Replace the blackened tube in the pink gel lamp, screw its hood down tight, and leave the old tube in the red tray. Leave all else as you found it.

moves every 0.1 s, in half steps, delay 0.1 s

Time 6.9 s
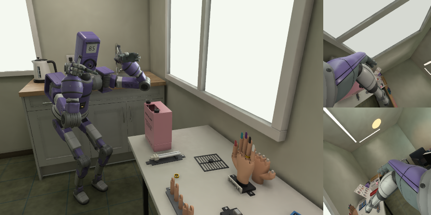C520 R412550521591518464471466410096t515488623i521606624m504606625r487607622e373622537 L451539604495490401400500505096t515512623i521394624m504394625r487393622e470602677

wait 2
Ri501500500r500489501
Ri502500500m501500500r500458494
Ri502500500m502500500r502437467
Rm502500500r503449447
Rr502477457
Rr501496479
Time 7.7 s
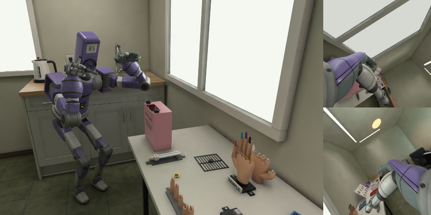C520 R412550521591518464471466410096t515488623i523605624m506606625r489543591e373622537 L451539604495490401400500505096t515512623i521394624m504394625r487393622e470602677

Rr500499493
Rr500500495
R500498500 L500498500
R499490502r500501498e511494512 L499490502e500496490
R499480502e519486521 L499480502e497490483
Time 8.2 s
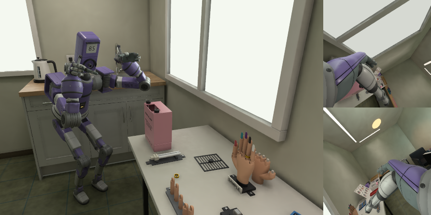C520 R412550521591518464471466410096t515488623i523606624m506606625r490540567e373622537 L451539604495490401400501505096t515512623i521394624m504394625r487393622e470602677

R499470502e517478524 L499470502e494480484
R500462500e513470524 L499464502e494474488
R498454499e513462524 L499454502e492466490
R497450500e514456522 L500450500e493460485
R499442502498500499500e518446520 L498440499e494452481
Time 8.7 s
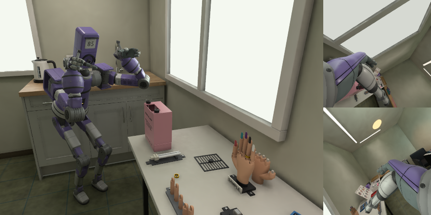C520 R412541521591518464471466410096t515488623i523606624m506606625r490540566e377615543 L450531605494490401400501506096t515512623i521394624m504394625r487393622e468596673

R500446500e515452518 L498448499498500499500e495456487
R500458500e507462515 L500458500e495466494
R502460501e505462513 L500460500e493466495
R500460500e504462512 L500460500e495466494
R500458500e505460513 L500458500e493464493
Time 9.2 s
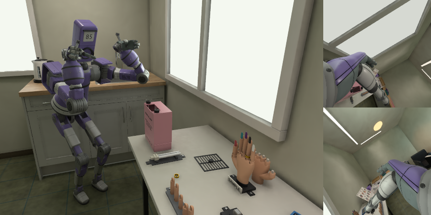C520 R412528521592518464471466411096t515488623i523606624m506606625r490540566e381603547 L450517605494489401400501506096t515512623i521394624m504394625r487393622e467585670

R500458500e504460515 L500458500e493464495
R500456500e504456515 L499456502e493460495
R500458500e502460514 L499458502e493462495
R499454502e504456512 L500454500e493460495
R499454502e502456514 L500456500e493460495
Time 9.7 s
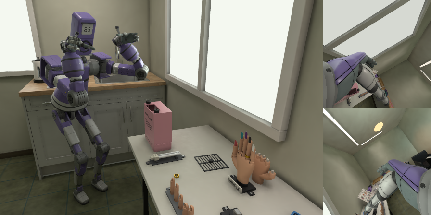C520 R412517521591518464471466411096t515488623i523606624m506606625r490540566e382592551 L450506605494489401400501506096t515512623i521394624m504394625r487393622e465575668

R499454502e502456514 L499454502e492460494
R498456499e500458514 L499456502e492462497
R498456499e501458516 L500456500e491462499
R499456502e500460517 L498456499e490464500
R499454502e499456519 L497454500e488462499
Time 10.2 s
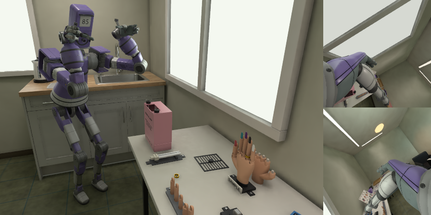C520 R411505521592518464471466411096t515488623i523606624m506606625r490540566e382580555 L450494605494489401400501506096t515512623i521394624m504394625r487393622e463565668

R499452502498500499500e495458521 L499454502e486462500
R499452502e494458523 L499454502e484462501
R499454502e493458524 L499454502500500497500e483464503
R500460500e492460526 L499458502e480468503
R500458500e492458529 L500456500500500500500e479466502
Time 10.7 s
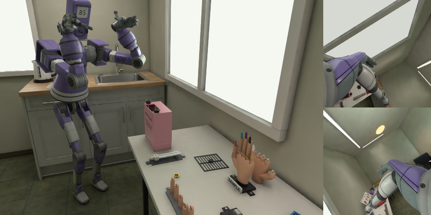C520 R411493522592517464471465411096t515488623i523606624m506606625r490540566e381569560 L449482605494489401400502506096t515512623i521394624m504394625r487393622e459555668

R500458500e490458532 L500458500e476468503
R501462498e488460535 L501462498e471474504
R502472497502500501500e482468539 L504472498e467482506
R505486496e482478536 L508484496500498503500e469492505
R505494496502500501500e491488530 L506494495e477498498
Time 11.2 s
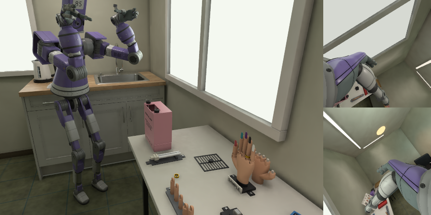C520 R411483522592517464471465411096t515488623i523606624m506606625r490540566e378559568 L450472605494489401400502506096t515512623i521394624m504394625r487393622e453548669

R506506495e501498520 L506504495503500502500e487504491
R505506496502500501500 L505504496
L500496500500500500500
hold
R496494502
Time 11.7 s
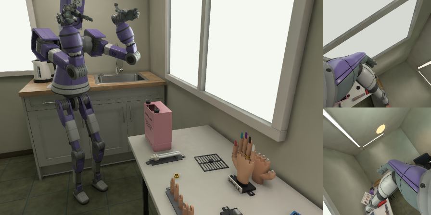C520 R413483520591519464472466410096t515488623i523606624m506606625r490540566e377558573 L451472604495490401400500505096t515512623i521394624m504394625r487393622e449549668

R498500503499500502500t500503501i500494501m500497500 L500502500
R502522511496498509500t500509501i500488501m500491500e477522481 L511522491507504500500
R507548525493496517500t500512501i501486501m500488500e447544460 L524546480517510500500
R511576537489494526500t500512500i501488500m500488500e417558444 L536574469526516498500
R514596546485492536500t500511500i500489500m500488500e394558435 L545596463531520497500
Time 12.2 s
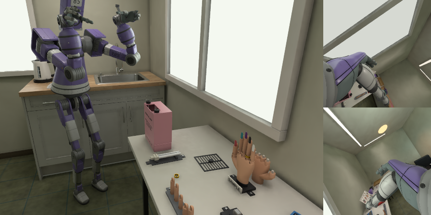C520 R413488523591523464475462411085t515496624i523594626m506598625r490540566e372562569 L453477602491496400400500509096t515512623i521394624m504394625r487393622e449551670

R516606550484490540500t500513500i500489500m500488500e393550444 L546608466530522499500
R518608551484490540500t500514500i500488500m500488500 L540612472527524500500
R519610553485490538500t500512500i500490500m500488500 L536616476524526500500
R521612554484490540500t500509500i500495500m500494500 L535622481520526499500
R519608553484490540500t500502500i500497500m500495500 L528620488514526500500
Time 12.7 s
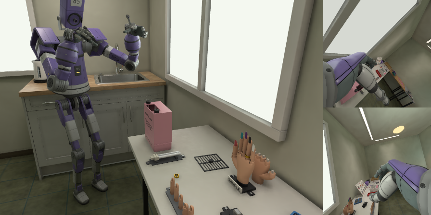C520 R417517536581548466497445416048t515515624i524576626m506579625r490540566e350577562 L463507593471521407404496529096t515512623i521394624m504394625r487393622e445563680

R518610551486490541500t500502500m500497500 L523626492512524501500
R518610551486490541500t500504499i500496499m500496499 L518628498507524500500
R519610553484490540500t501518496i499490498m500491497r500500497e464526516 L517628504504522501500
R519610553485490538500t500504500i500498500m500498500r500500499e468522514 L512626511500520500500
R519610550485490538500t500496501i500504501m500502501r500500501e477518516 L509626516497518500500
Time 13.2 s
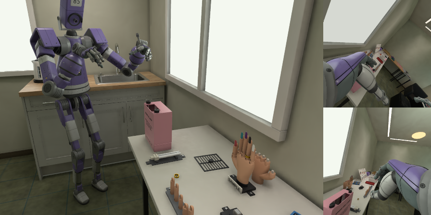C520 R421546549563569463525438426032t515524623i524570625m506571624r490540565e339586567 L469540592451528417413492549096t515512623i521394624m504394625r487393622e436575689

R519608550485490538500e485518518 L505626521494514501500
R519604550486492537500e491514520 L500626527494510501500
R516584540489494529500i500501500e497510518 L497626532493506500500
R510558527492494521500 L495624535493504500500
R505532513 L488628541492500501500
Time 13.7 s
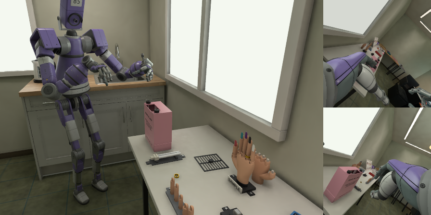C520 R425573561541580457549441436038t515521624i524573626m506573625r490540566e335591572 L469572599442524422419495559096t515512623i521394624m504394625r487393622e423587695

L486618544491496499500
L482618551494492498500
R500498500 L479618554494490498500
L477612557496488499500
L474606558497488498500
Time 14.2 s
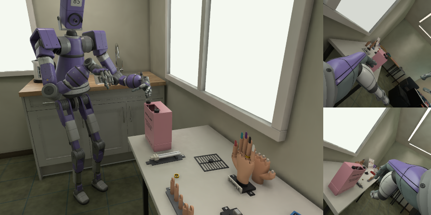C520 R426577563538582457554443438038t515521624i524573626m506573625r490540566e335591572 L466604611445518418417499555096t515512623i521394624m504394625r487393622e407596699

R500500500 L478582548498490499500
L484556533498492499500
L492528514
L499510504
hold
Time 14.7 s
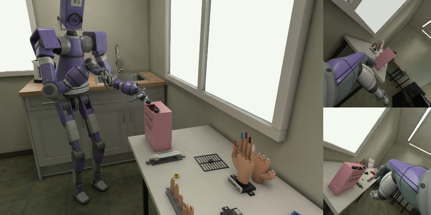C520 R426577563538582457554443438038t515520624i524573626m506573625r490540566e335591572 L461623621453517414412501548096t515512623i521394624m504394625r487393622e396599700

L500500500
hold
B501499501
B502496503
B503494505
B504491508
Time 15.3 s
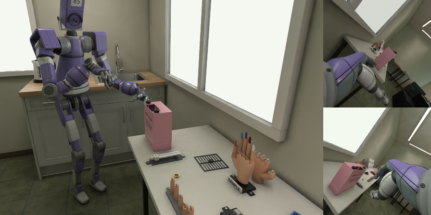C520 R426577563538582457554443438038t515520624i524573626m506573625r490540566e335591572 L461623621453517414412501548096t515512623i521394624m504394625r487393622e396599700

B506489510
B507486511
B508484513
B509481516
B511479518
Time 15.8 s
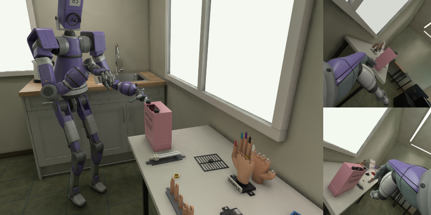C520 R428578559540582458556443440038t515520624i524573626m506573625r490540566e336591565 L461623619456517412411501545096t515512623i521394624m504394625r487393622e393599695

B512477519
B513476521
B514473523
B515471525
B516469526
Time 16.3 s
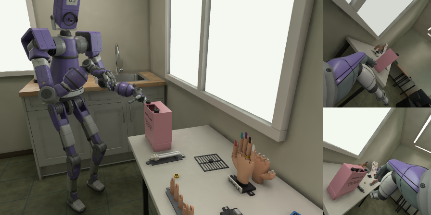C520 R432577552543582461560442445038t515520624i524573626m506573625r490540566e340591551 L460623614462517409408501538096t515512623i521394624m504394625r487393622e387599685

B517468528
B517467528
B518465530
B519464531
B520462532
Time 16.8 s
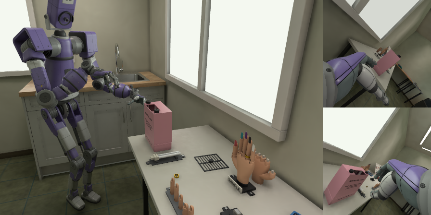C520 R438577543546582466565443451038t515520624i524573626m506573625r490540566e347591533 L460623607472517406404501529096t515512623i521394624m504394625r487393622e380599670

B521461533
B522460534
B521460534
B521460534
B522459535
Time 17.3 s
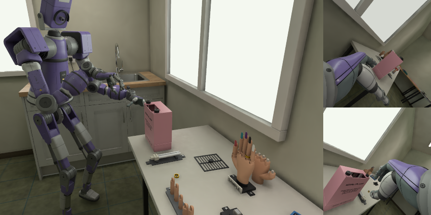C520 R446578532550582472571443459038t515520624i524573626m506573625r490540566e357591511 L461623598483517403401501517096t515512623i521394624m504394625r487393622e374599652

B522459536
B522458536
B522458536
B522459535
B522459535
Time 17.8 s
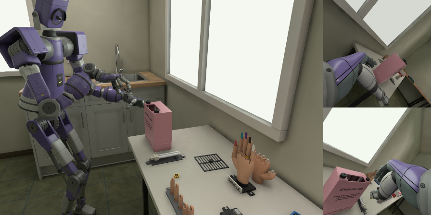C520 R456577522553582478575443468038t515520624i524573626m506573625r490540566e371591490 L462623590496517402400501504096t515512623i521394624m504394625r487393622e369599632

B522459535
B522460534
B521461533
B520462532
B519463532
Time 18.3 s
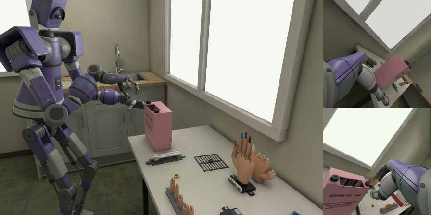C520 R468577514556582485579443478038t515520624i524573626m506573625r490540566e387591471 L466623582508517402400501492096t515512623i521394624m504394625r487393622e368599612

B518465531
B518466530
B518467528
B517468527
B516469526
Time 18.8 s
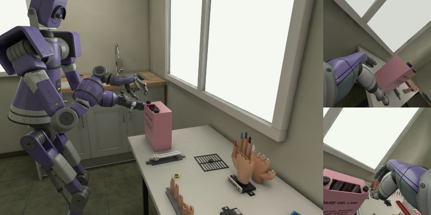C520 R478577508557582491581443487038t515520624i524573626m506573625r490540566e403591457 L469623575519517403402501481096t515512623i521394624m504394625r487393622e368599594

B515471524
B513474522
B512476521
B511478519
B510480516
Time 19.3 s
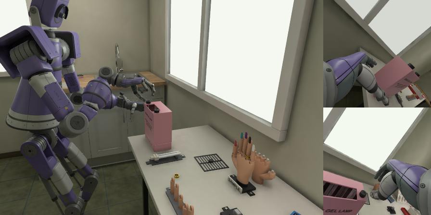C520 R487578504557582496582443494038t515520624i524573626m506573625r490540566e416591446 L472623570527517405404501472096t515512623i521394624m504394625r487393622e370599580

B509482515
B508485513
B507487511
B506490509
B504492507
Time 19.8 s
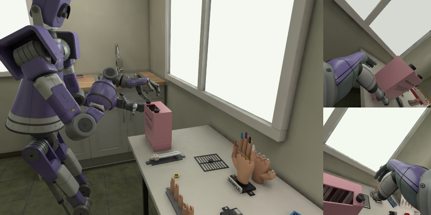C520 R493577502557582499582443498038t515520624i524573626m506573625r490540566e425591441 L474623567532517407405501468096t515512623i521394624m504394625r487393622e372599572

B503494505
hold
hold
hold
hold
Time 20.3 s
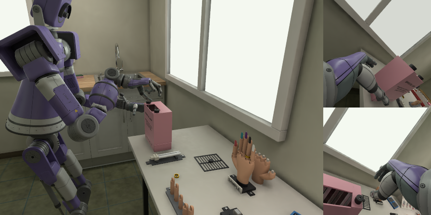C520 R495578502557582500582443499038t515520624i524573626m506573625r490540566e428591439 L475623566533517407406501466096t515512623i521394624m504394625r487393622e372599570

hold
hold
Lt500501500i500498500
Lt500507497i500492496m500495498r500498499
Lt498514492i500483490m500489493r500491495
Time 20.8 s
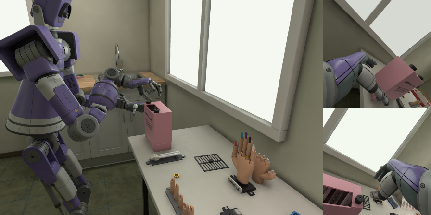C520 R495577502557582500582443499038t515520624i524573626m506573625r490540566e428591439 L475623567533517407406501466096t515512623i521394624m504394625r487393622e372599570

Lt500520488i500479485m500481487r500487492
Lt500517487i500482487m500481486r500480486
Lt500511490i500490490
Lt500505495m500494495
Lt500502498m500498498r500496496
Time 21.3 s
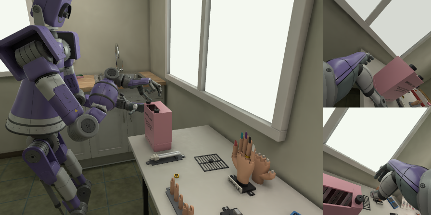C520 R495577502557582500582443499038t515520624i524573626m506573625r490540566e428591439 L475623567533517407406501466096t515535609i521372610m504372610r487373608e372599570

Li500499499
R502500501498494503500 L507502493t500495505i500508506m500506505r500508506
R502502501494482508500 L520506482496500499500t500488509i500514511m500512510r500513510
R504504501489468512500 L539510469494502498500t500488509i500514510m500512510r500512510
R507504500486456517500 L557512454491502496500t500490506i500506504m500506504r500505504
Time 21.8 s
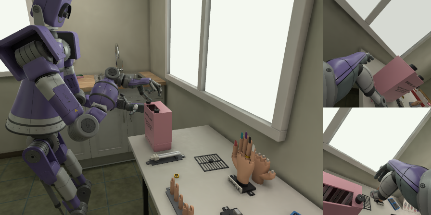C520 R495578502555583502583445505038t515520624i524573626m506573625r490540566e428590438 L476623565533516407406500466096t515532611i521377613m504375613r487377611e374599569

R509504501486450520500 L558512453490502498500t500496503i500502501m500501500r500503502
R508504503486450520500 L544512462493502500500t500496502i500507503m500504501r500502501
R507506505485450521500 L526508477t500507495i500501501m500502502
R507504505483450520500e538448456 L511502491498500499500t500502498m500503502
R507504505485448521500 Lt500497501i500498499m500499500
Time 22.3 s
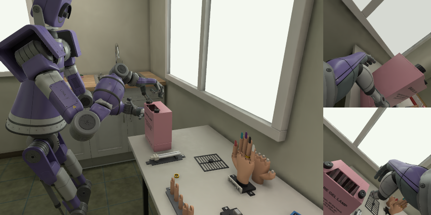C520 R496579503538592510580462546038t515520624i524573626m506573625r490540566e435582426 L488626555532509406405500468096t515522617i521388620m504384619r487384616e387599564

R508506503485450521500 L500500500t501480508i500511504m500505501
R508506503485450521500 Lt500502499i500499500m500500501
R507506505485450521500 Lt500504499i500497499
R507506507485450521500 Lt500496501i500501500m500502500
R507506507485450521500 Lt501501500i500498499m500500499
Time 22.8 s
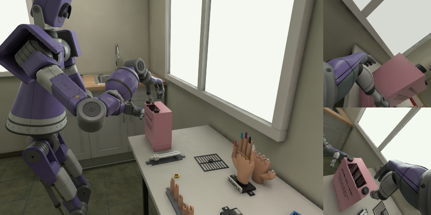C520 R497581504517598508556484581038t515520624i524573626m506573625r490540566e445569420 L488626555532508406405500468096t515521618i521387620m504385620r487384616e387599564

R505504506487454518500 Lt500502499i500498499
R504502505490462515500 Lm500498500
R502502504493474510500
hold
hold
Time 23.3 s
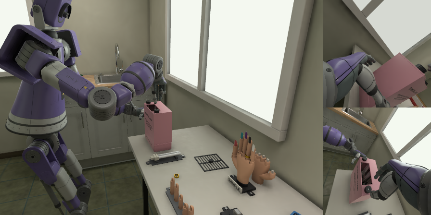C520 R498582505500600501524499597038t515520624i524573626m506573625r490540566e452562427 L488626555532509406405500468096t515521618i521385619m504385620r487384616e387599564

hold
hold
hold
Re505490493
Re509468480
Re513450470
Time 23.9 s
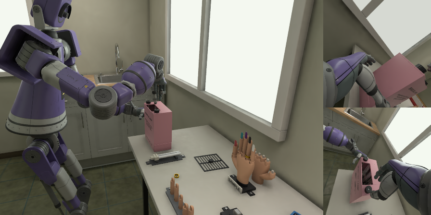C520 R498582505500600500523500597038t515520624i524573626m506573625r490540566e453561427 L488626555532508406405500468096t515521618i521385619m504385620r487384616e387599564

R501498498500500500500e515442469
Re511444474
R500500500e511444478
Re511442481
R500502500e509444484
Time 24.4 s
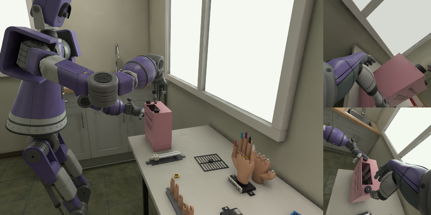C520 R498582505500600500523500597038t515520624i524573626m506573625r490540566e456547420 L488626555532508406405500468096t515521618i521385619m504385620r487384616e387599564

Re508446489
Re506454492
hold
hold
hold
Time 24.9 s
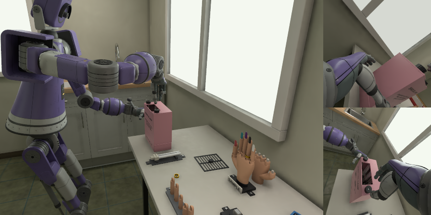C520 R498582505500600500523500597038t515520624i524573626m506573625r490540566e458536417 L488626555532508406405500468096t515521618i521385619m504385620r487384616e387599564

hold
R500502500500516500500 L507500480
R500506500500536500500 L513500460
R500508500500556500500 L517500448e500502483
R498510499500562500500 L515500454e499500494
R499506502500546500500 L511500471
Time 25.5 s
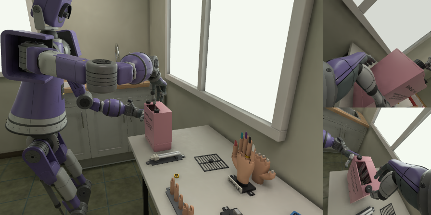C520 R498584505500600500549500587038t515520624i524573626m506573625r490540566e457535415 L491626547532509406405500468096t515521618i521385619m504385620r487384616e387600561

hold
hold
L500500500
R500500500500504500500 Lt500496502i500503502m500503502r500503502
R500504500500530500500 Lt500494503i500505503m500505503r500505503
R500510500500558500500 Lt500494503i500505503m500505503r500505503
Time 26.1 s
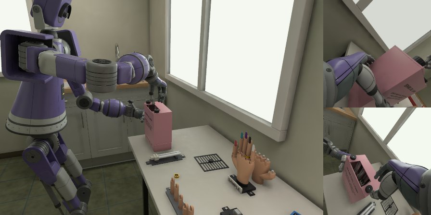C520 R498584505500600500562500579038t515520624i524573626m506573625r490540566e457535415 L492626545532508406405500468096t515521618i521385619m504385621r487384617e387600561

R499512502500574500500 Lt500495503i500506504m500505503r500505503
R500512500500578500500 Li500505503m500505503r500505503
R500512500500578500500 Lt500499500m500505502r500505502
R500512500500578500500e519512557 Lt500500499i500502500m500506500r500506501
R499512502498576499500e518510561 Lm500505500r500505500
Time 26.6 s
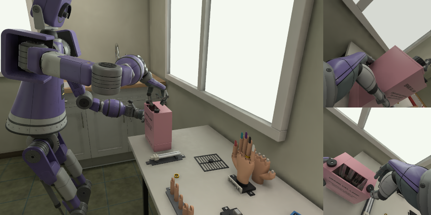C520 R498587505499600500596501529038t515520624i524573626m506573625r490540566e459539423 L491626545532508406405500468096t515517621i521389622m504393625r488393621e387600561

R499512502498572499500e516512565 Li500501500m500505500r500505500
R500518500498552499500 Li500499500m500506500r500505500
R500526500500530500500 Li500498499m500501500r500501500
R500530500500512500500 Lt500490503i500505501m500503500r500502500
R498528499 Lt501478505i500511503m500506501r500502501
